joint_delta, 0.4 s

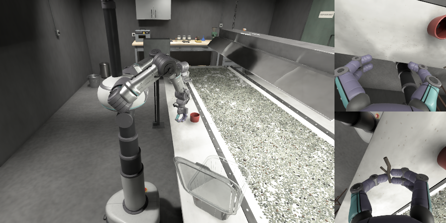R joints 131 -14 28 100 -24 -32 10, 307 -16 951, 0 0 -100, 78 63 0, 4, tips 0 -9 83, 8 6 84, -8 6 84. L joints 120 51 61 107 106 80 -35, 332 205 1035, 0 0 -100, 9 -100 0, 55, tips 0 34 87, 8 -33 88, -8 -32 88. Torso joints 384. Camera 172 -917 1492, 6 88 -46, 100 -6 1

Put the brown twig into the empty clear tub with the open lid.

R574611378585569516589496t500506497i500495497m500495497 Lt500501500i500499499m500500500
